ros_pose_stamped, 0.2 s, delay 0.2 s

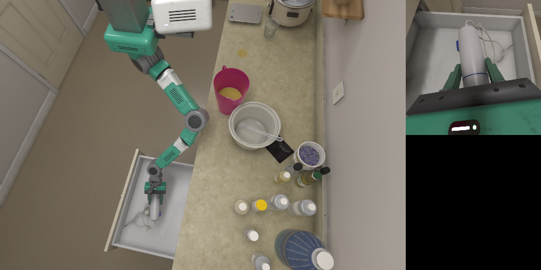R 72 -584 779, 2 -73 -68, -96 -19 18, 53. Base. Camera 397 -606 2014, -10 35 -93, 98 18 -4
pose: {position: {x: 0.0721, y: -0.5836, z: 0.7793}, orientation: {x: 0.731, y: -0.554, z: 0.248, w: 0.312}}
gripper: {position: 0.0531}
base: {forward: 0.0000, left: 0.0000, turn_left: 0.000}

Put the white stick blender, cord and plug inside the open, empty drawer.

pose: {position: {x: 0.1207, y: -0.6301, z: 0.7292}, orientation: {x: 0.722, y: -0.569, z: 0.256, w: 0.300}}
gripper: {position: 0.0430}
base: {forward: 0.0000, left: 0.0002, turn_left: 0.000}
